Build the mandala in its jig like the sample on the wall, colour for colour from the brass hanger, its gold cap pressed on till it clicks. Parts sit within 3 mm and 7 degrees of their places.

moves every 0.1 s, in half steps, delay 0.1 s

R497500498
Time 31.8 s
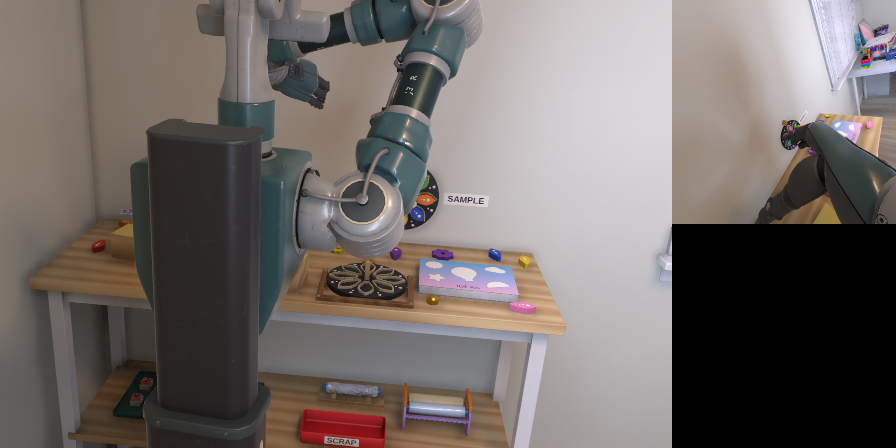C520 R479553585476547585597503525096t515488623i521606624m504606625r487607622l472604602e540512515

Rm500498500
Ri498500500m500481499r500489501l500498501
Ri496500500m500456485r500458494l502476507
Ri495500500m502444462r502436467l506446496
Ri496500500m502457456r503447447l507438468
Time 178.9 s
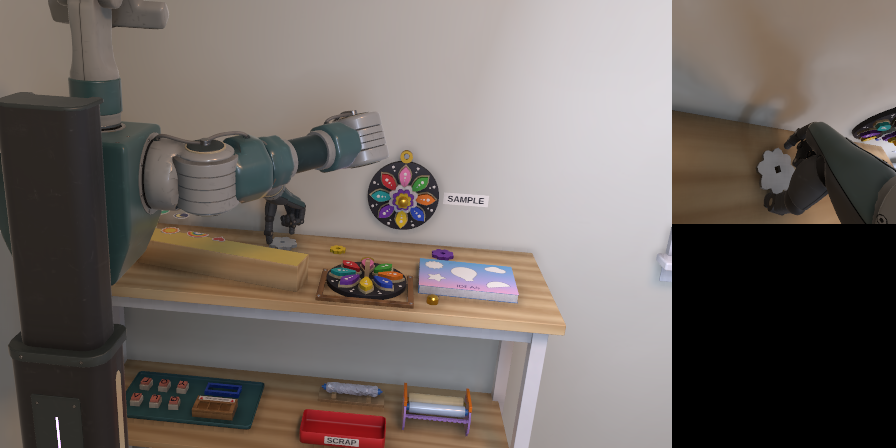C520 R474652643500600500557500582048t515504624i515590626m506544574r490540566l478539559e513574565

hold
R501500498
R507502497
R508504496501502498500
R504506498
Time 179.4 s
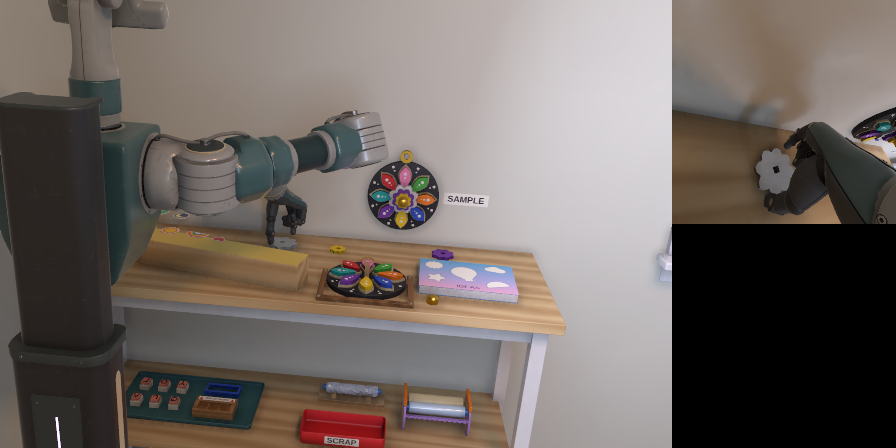C520 R475653643500600500557500582048t515504624i515590626m506544574r490540566l478539559e513574565

R498508499
R497510498
R497510498
R498510499
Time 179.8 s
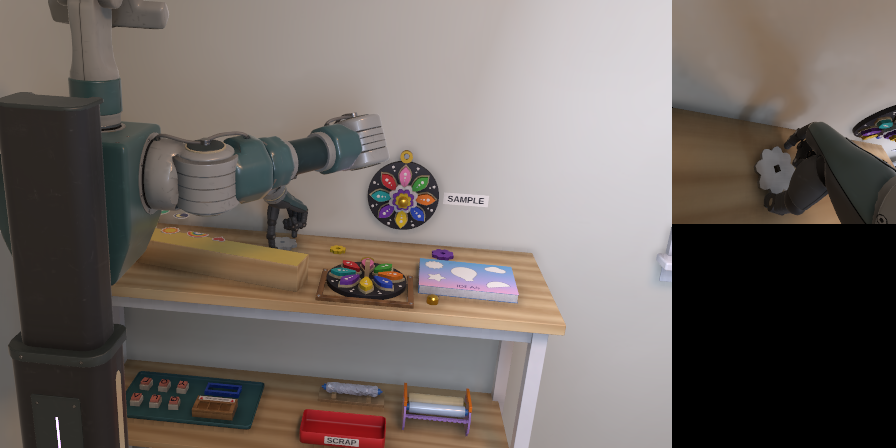C520 R475655643500600500558499582048t515504624i515590626m506544574r490540566l478539559e513575565

R498510499
R497508498
R498498499
R498498499
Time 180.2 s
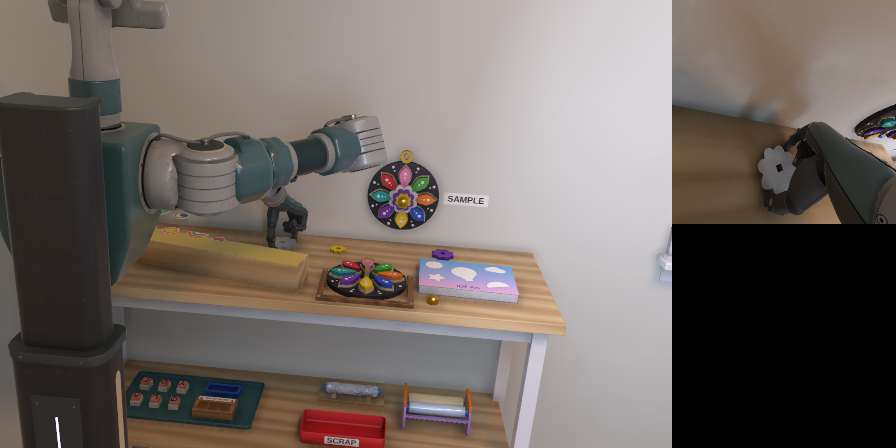C520 R475656643501600501558499582048t515504624i514590626m506544574r490540566l478539559e513576565

hold
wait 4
R498500496t500504500i500498500
Rt500506500i500496500
hold
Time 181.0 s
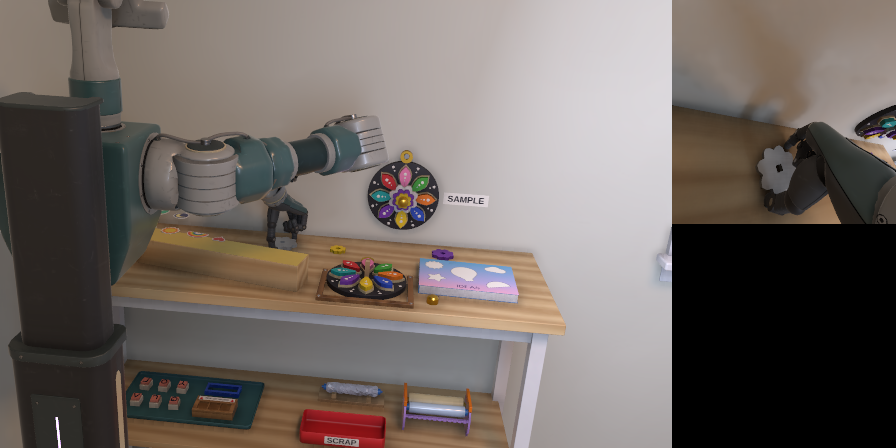C520 R475656643500600501557499582047t515505624i515590626m506544574r490540566l478539559e513576565

Rt500505500i500496500
R498500499t500505500i500496500
Ri500495500
hold
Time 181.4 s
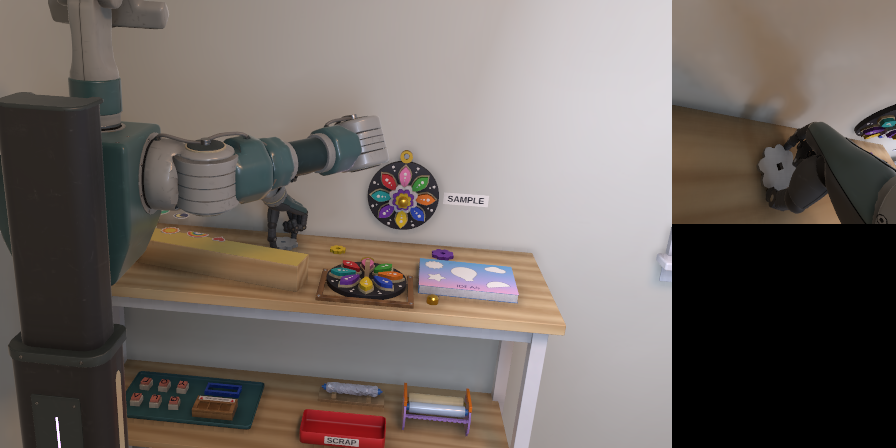C520 R475656643500600501557499582040t515511624i515587625m506544574r490540566l478539559e513576565

Rt501501500i501498500
Rt501503500i501496500m500500498r500500498l501500499
Rm500500497r500500497l501500498
Rt500504500i500495500
Rm500500497r500500497l500500498
hold
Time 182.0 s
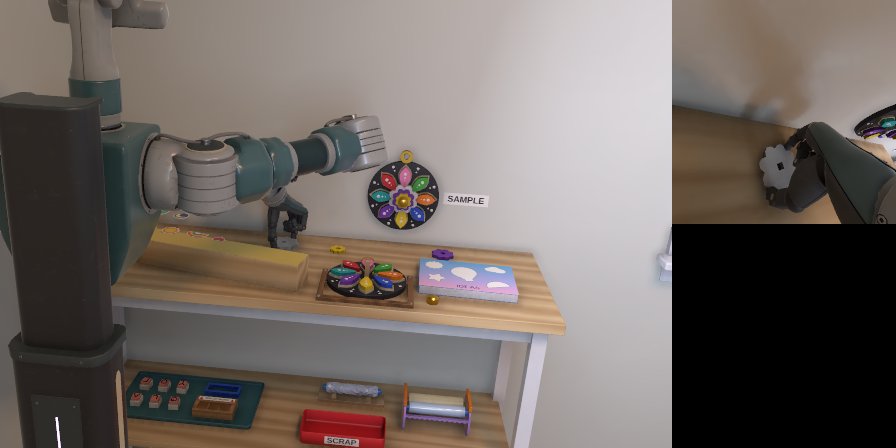C520 R475656643500600501557499582038t515512624i515586625m506544571r490540563l479539557e513576565

R500498497t500504500m500500497r500501498l500500498
R504488491507502497500
R511474481515504493500
R526456464521506491500
R539444449527506490500
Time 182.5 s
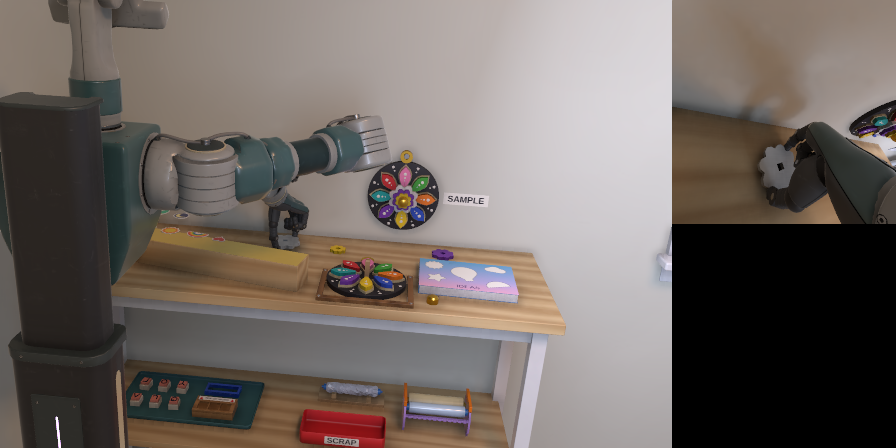C520 R476655642502600504558496581038t515512624i515585625m506544569r490541561l479540556e515575563

R552440439527508490500
R557442435523508492500
R559456432517508493500
R559470432514508495500
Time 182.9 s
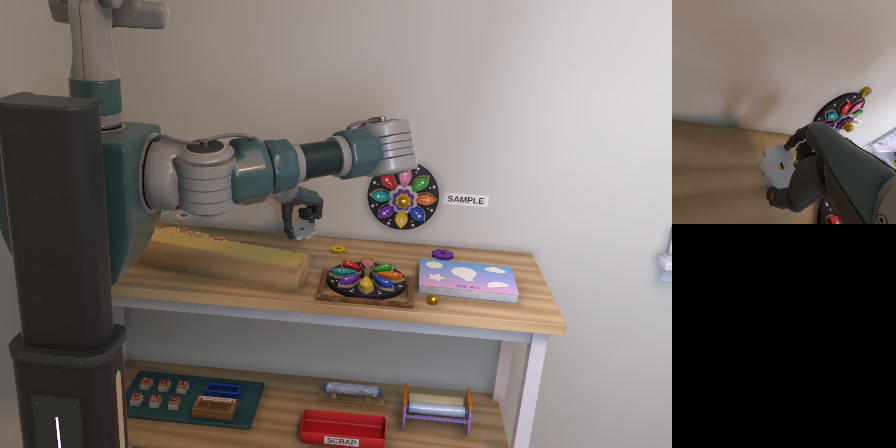C520 R488641630510597524562475575038t515512624i515585625m506544568r490541561l479540555e526573547

R561484433508508499500
R560492434502508501500
R561498436495508504500
R561498436491506506500
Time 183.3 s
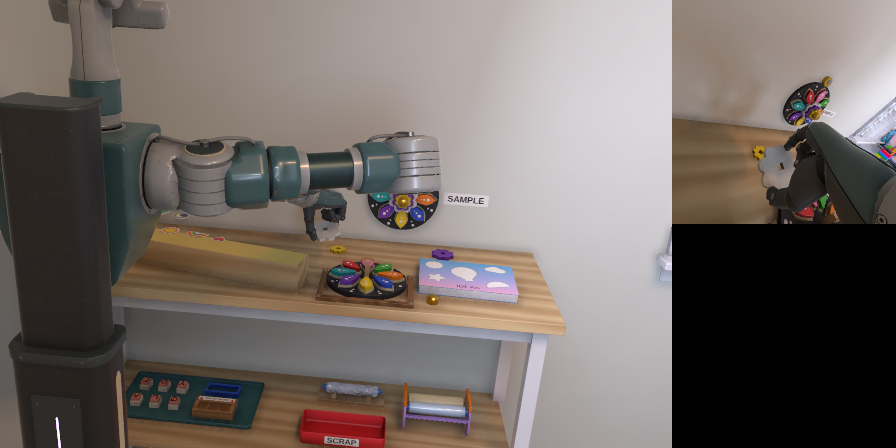C520 R500637618513595530565469569038t515512624i515585625m506544568r490541561l479540555e534576527

R561498436484506508500
R562500438480508510500
R556504447476508512500
R548510453472508512500
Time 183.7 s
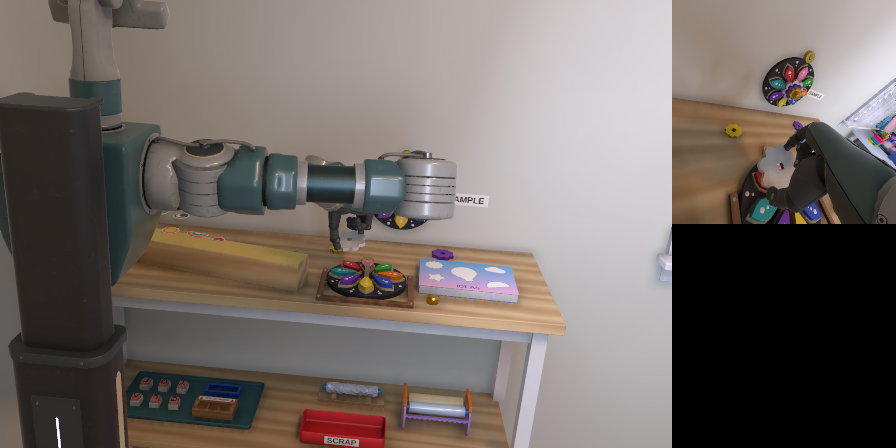C520 R515637602508598519571481568038t515512624i515585625m506544568r490541561l479540555e537579506

R533510467476506510500
R520510480483506507500
R507506490490504503500
hold
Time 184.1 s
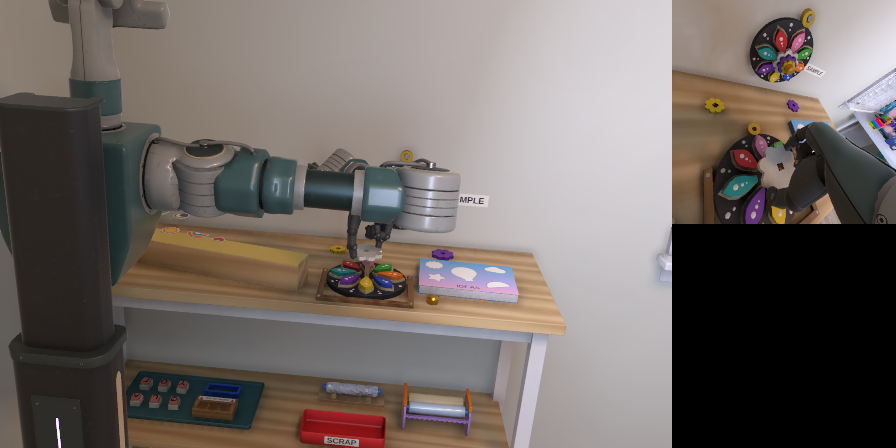C520 R523640594501600502575498566038t515512624i515585625m506544568r490541561l479540555e537580500

R498498499
R498498499500500500500
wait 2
R498500499
R501504498497502500500
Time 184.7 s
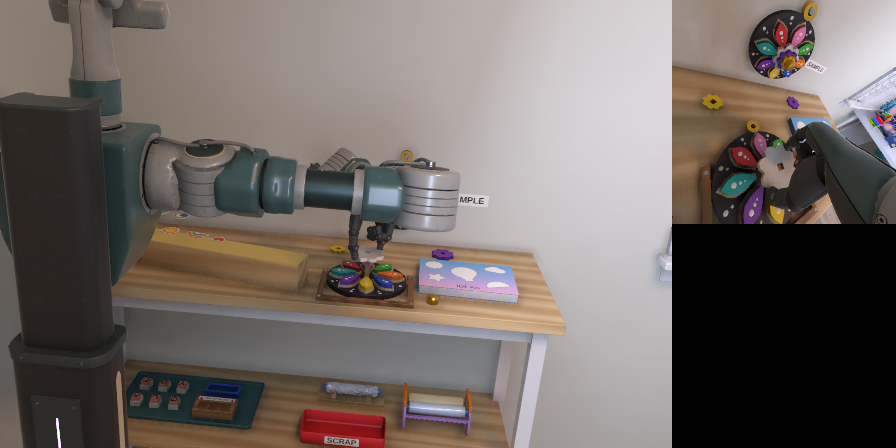C520 R523640594500600500575500566038t515512624i515585625m506544568r490541561l479540555e537580501

R501508498
R498508499
R497506498
R497504498
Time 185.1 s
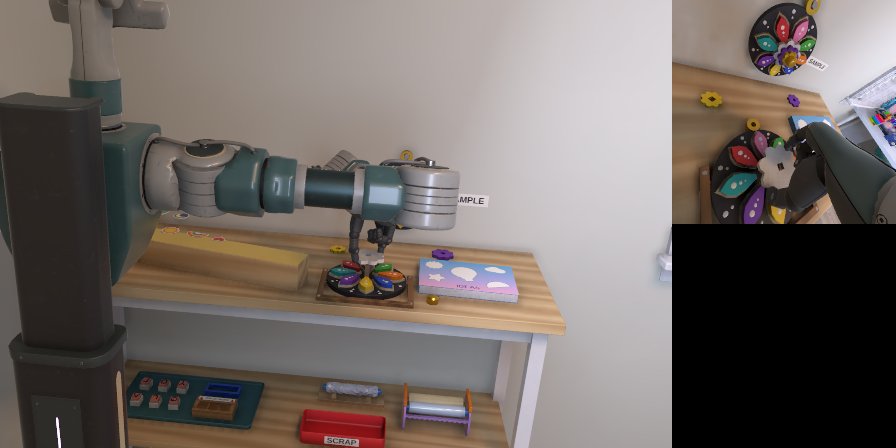C520 R524642594500600499576501565038t515512624i515585625m506544568r490541561l479540555e537580501

R498504499
R498506499
R498508499
R497510498
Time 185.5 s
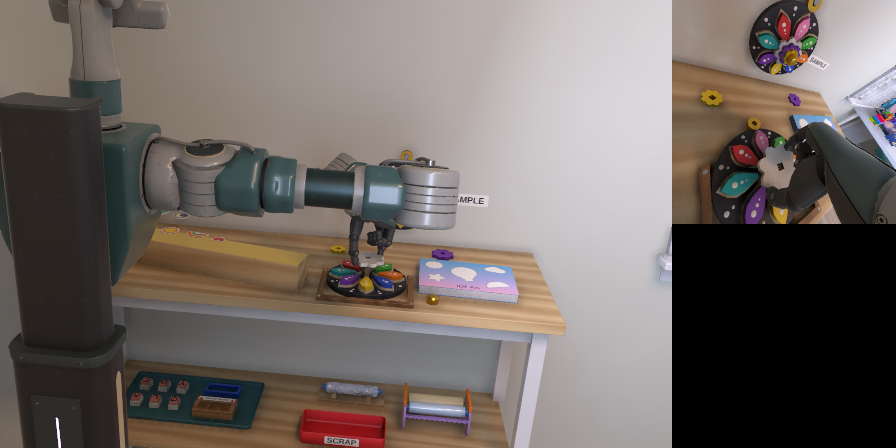C520 R524644594500600499576501565038t515512624i515585625m506544568r490541561l479540555e537580502

R497508498
R498508499
R500508497
R497508498
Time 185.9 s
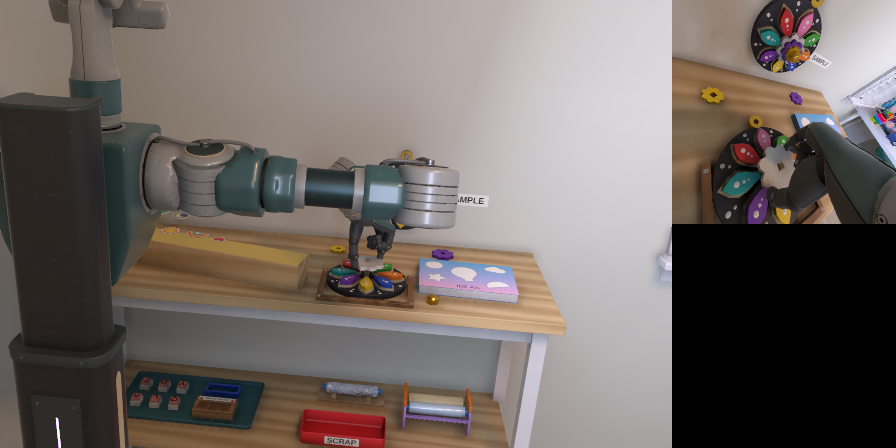C520 R524646594500600499576501565038t515512624i515585625m506544568r490541561l479540555e537580502

R497508498
R498508499
R498508499
R498508499
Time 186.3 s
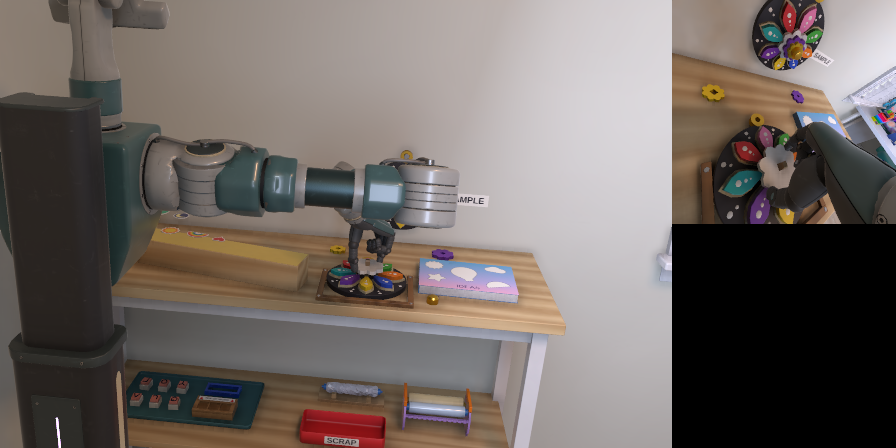C520 R524648594500600499576501565038t515512624i515585625m506544568r490541561l479540555e537580503

R498506499t500502500i500498500
Rt500501500i500500501
Rt500499500i500501500
Rt500498500i500502500
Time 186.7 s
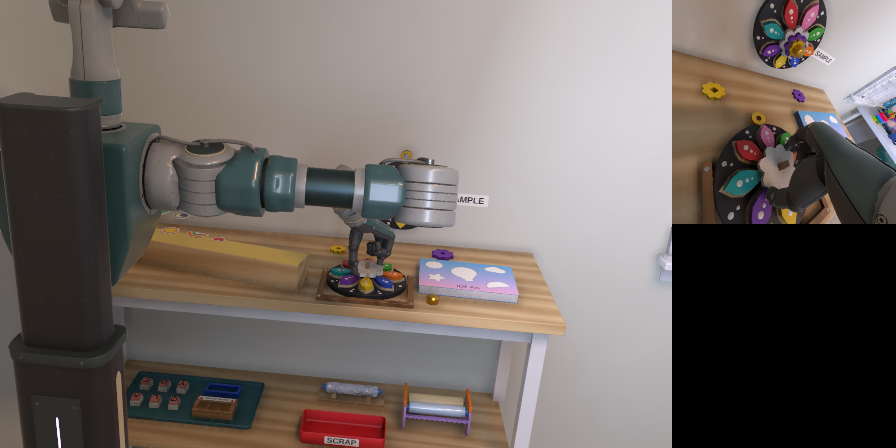C520 R524649594500600499576501565038t515512624i514586626m506544568r490541561l479540555e537580503

Rt500497500i500502499
Rt500495500i500503500m500500501r500500501l500500501
Ri500501500m500500503r500500502l500500502
Rm500500504r500499503
Rt500498500m500500504r500499503l500500502
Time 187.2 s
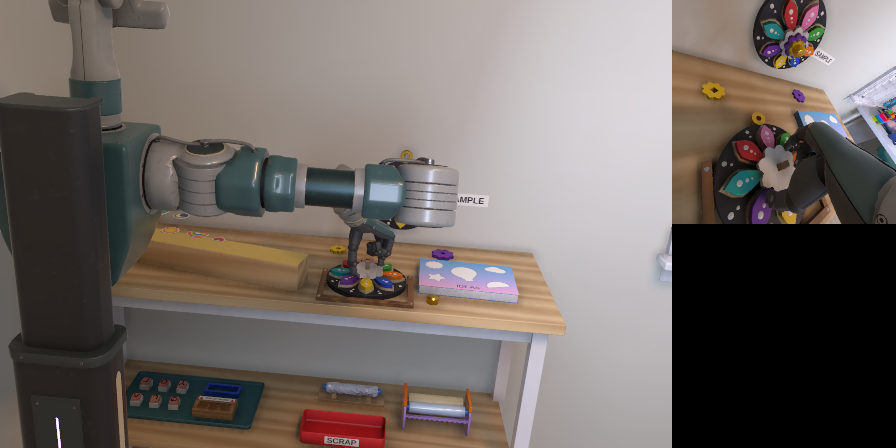C520 R524649594500600499576501565044t514507624i514589625m506544569r490541562l479539556e537580503

Rm500500503r500500502l500500502
Rt500499500r500500502
hold
hold
R497482498
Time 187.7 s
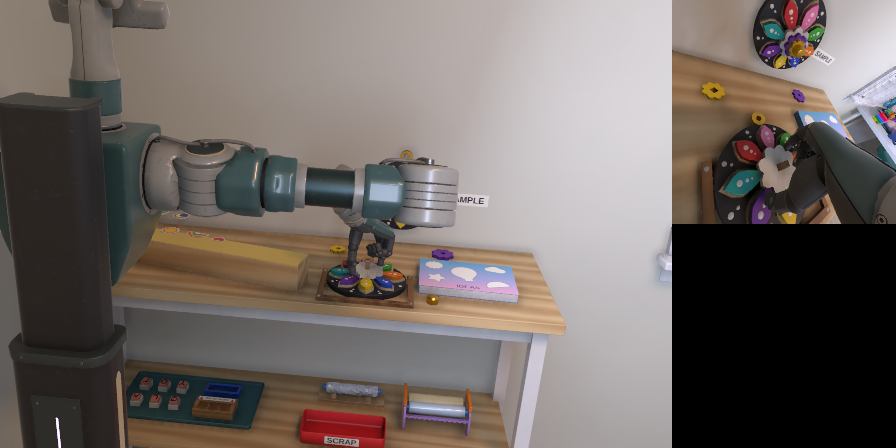C520 R524649594500600499576501565046t515506624i514589625m506544574r491540565l478539559e537580503

R497464498t500502500i500497500l501500501
R498462499t500504500i500495500
R500468500501500498500i500495500
R510468507507500493500t501500500i500499500
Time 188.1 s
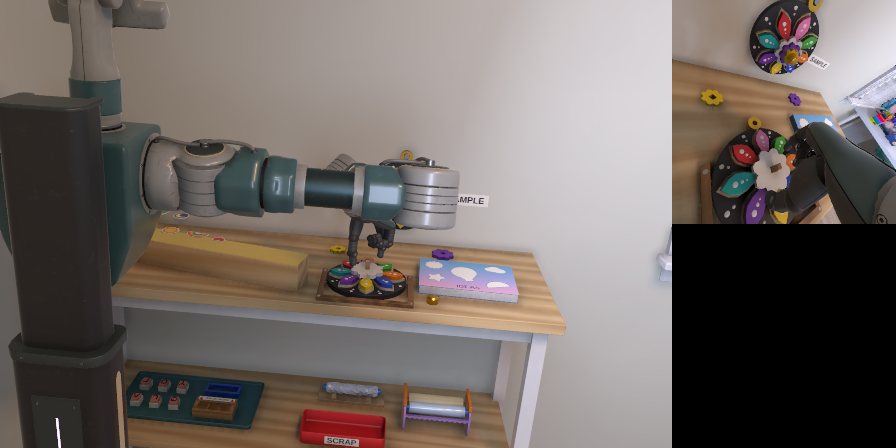C520 R524643594500600499576501565042t515508624i515585625m506544574r491540566l479539560e537580502

R520466517514500488500t501508500i501491500l500500499
R535476530518500486500t500501500i500499500l500499500
R549490545519500484500t500506500i501493500
R560498553518500486500t500498500i500503500
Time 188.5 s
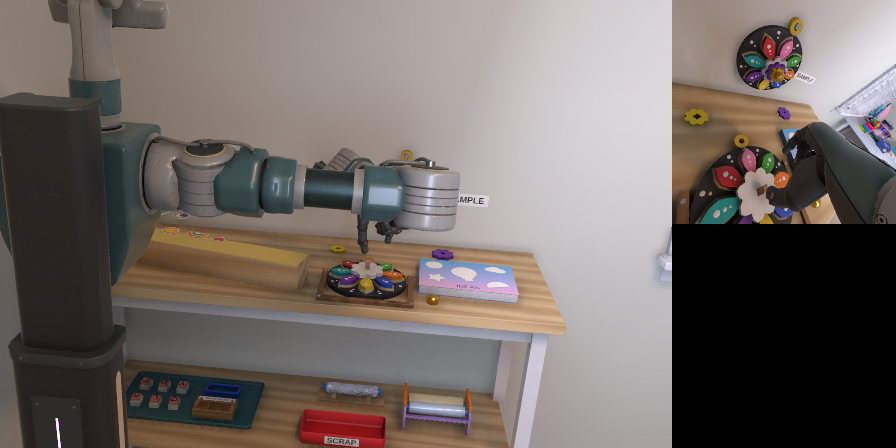C520 R530637599509599509575488564035t515512624i515580625m506544574r491540566l479539559e537580501

R567500558515500489500t500499500
R570500560510500493500i500504500
R569500562506500495500
R569508562501500498500
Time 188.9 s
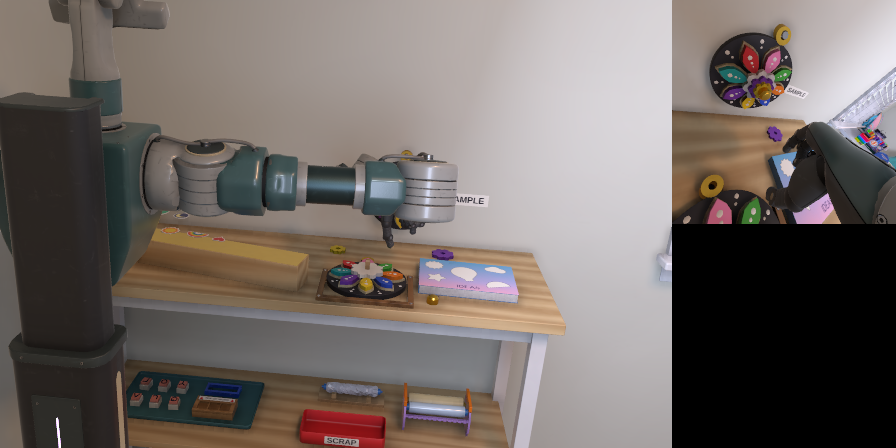C520 R545637613516597518574476563037t515511625i515582625m506544574r491540566l479539560e537579507

R570516563498500503500
R572530564493502507500
R572540564487502511500
R566546560485500514500
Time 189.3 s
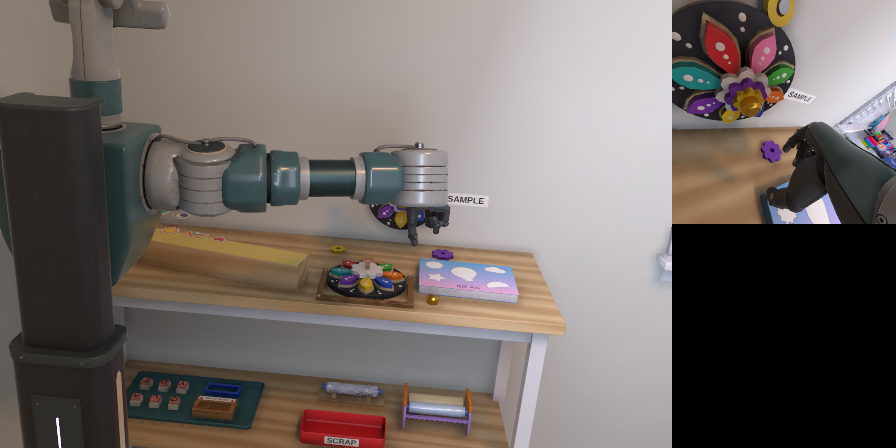C520 R561643627512598514575482563037t515511624i515582625m506544574r491540566l479539560e536578520

R557544551484500516500
R540532534485500514500
R522520521489500509500
R509508509494502505500e479488546
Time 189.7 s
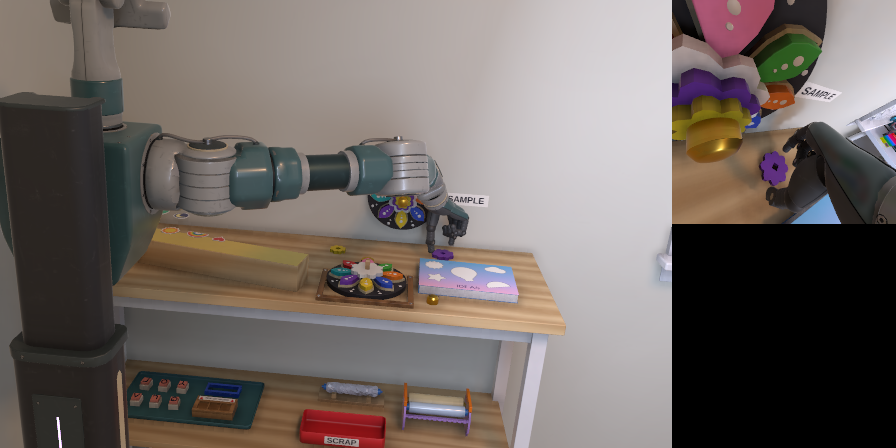C520 R572651636501600502576498565037t515511624i515583625m506544574r491540566l479539560e530580540

hold
R498494499501500498500
hold
hold
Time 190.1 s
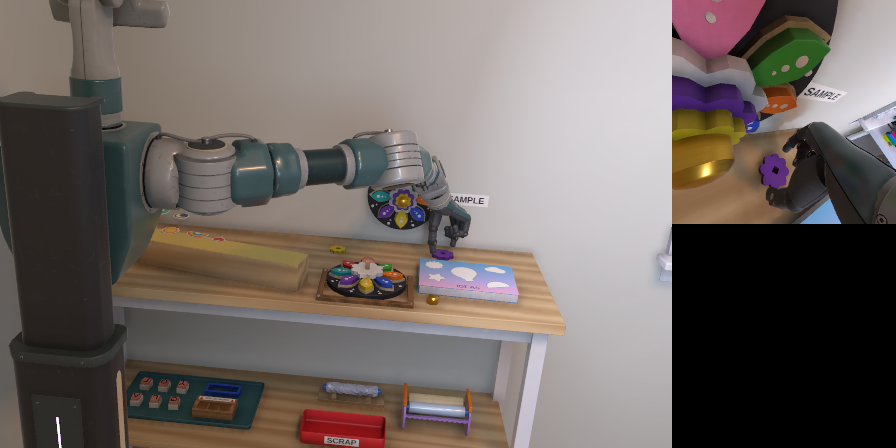C520 R573652637500600500576500565037t515511624i515583625m506544574r491540566l479539560e527578545

hold
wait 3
R495496496
hold
hold
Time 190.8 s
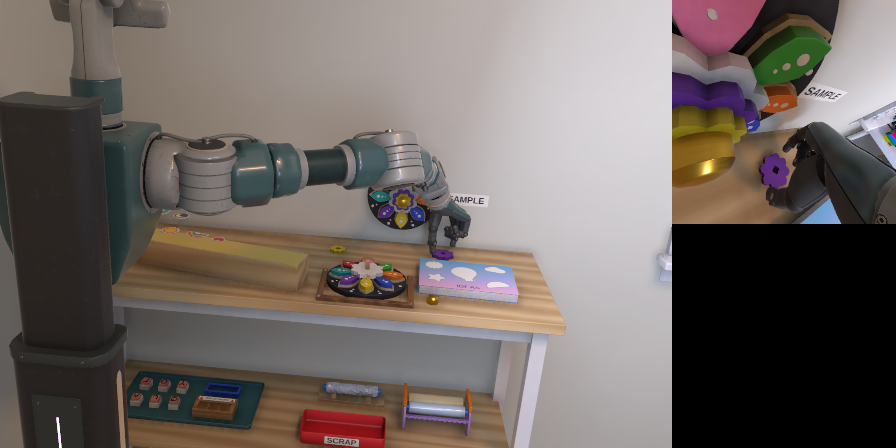C520 R572652637500600500576500565037t515511624i515583625m506544574r491540566l479539560e527578545

R497498498
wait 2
R498500496
R499504494
R499508494
R497510498
R496510499
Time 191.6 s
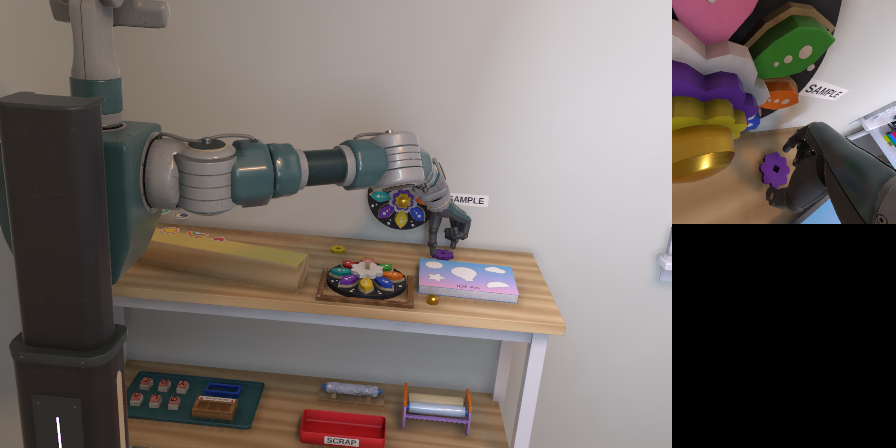C520 R573653637500600500576500565037t515511624i515583625m506544574r491540566l479539560e527578545

R497508498
R498508496
R495506496
R497498498
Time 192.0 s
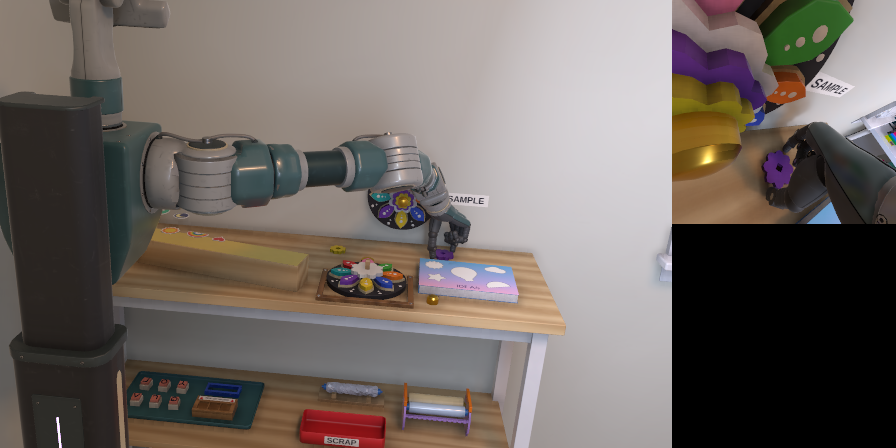C520 R573656637500600500576500565037t515511624i515582625m506544574r491540566l479539560e527579546

hold
hold
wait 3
R495498496
hold
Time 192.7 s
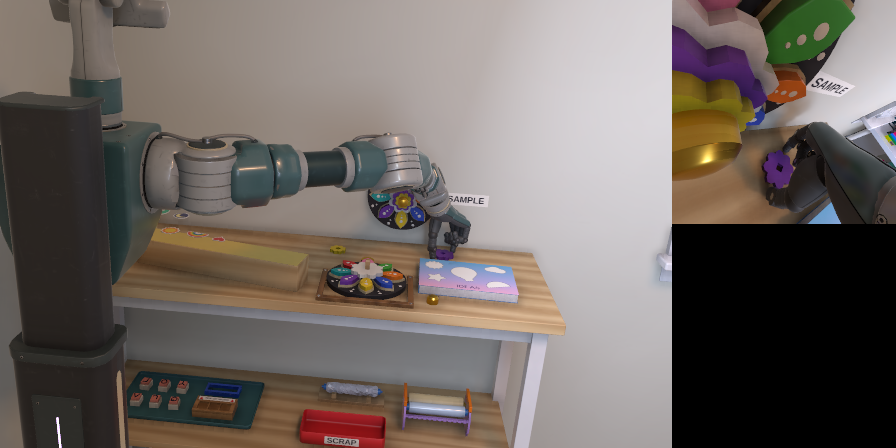C520 R573656637500600500576500565037t515511624i515583625m506544574r491540566l479539560e527579546

Rt500503500i500497500
Rt500506500i500495500
hold
Rt500504500i500495500
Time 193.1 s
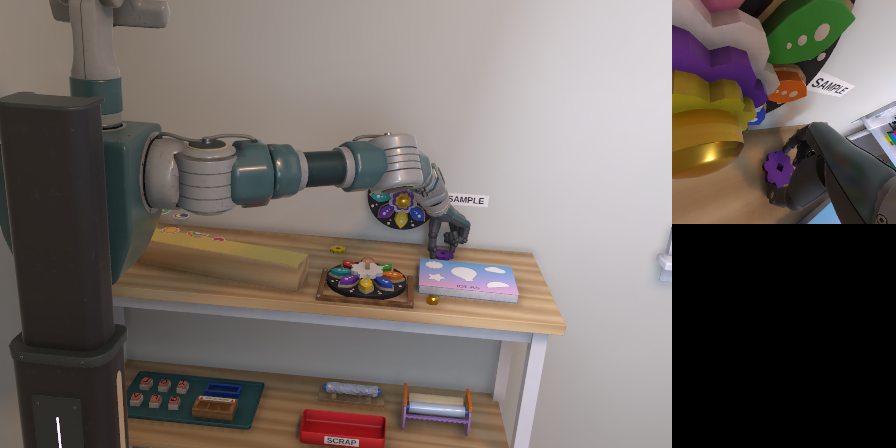C520 R573656637500600500576500565033t515515625i515581625m506544574r491540566l479539560e527579546

Rt500504500i500495500
Ri500495500
Rt500499500i500499500
Rt500503499i500496499m500500499r499500499l500501499
Rm500500497r499500497l500500498
Rt501505500i501495500r500500497l500500497
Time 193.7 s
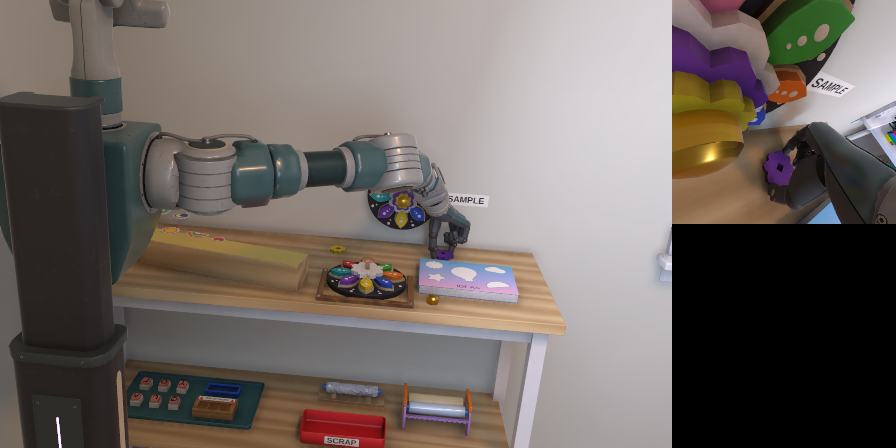C520 R573656637500600500576500565028t515517624i515577625m506544573r490540565l479539559e527579546

Rm500500497r500500497l500500497
Rm500500497r500501498
Rt500504499r500501498l500501498
R495498496
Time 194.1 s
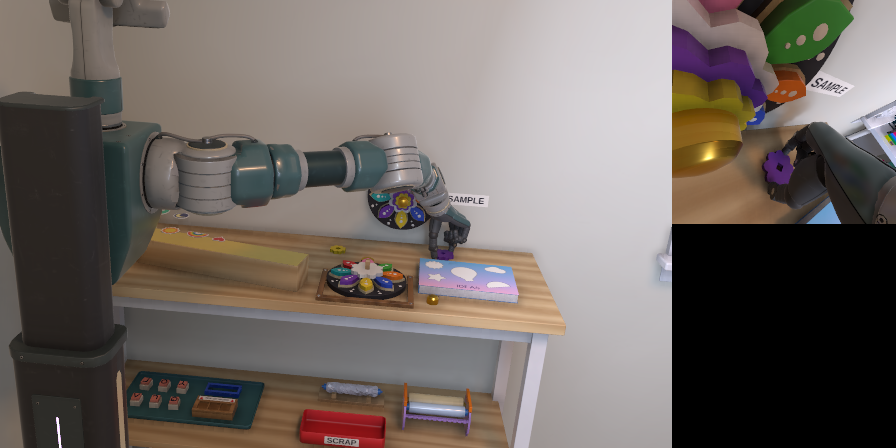C520 R573656637500600500576500565028t515518625i515577626m506544569r490540562l478539556e527579546

R489488492504506498500
R480474483507512493500
R466456468514518488500
R451444455518522486500
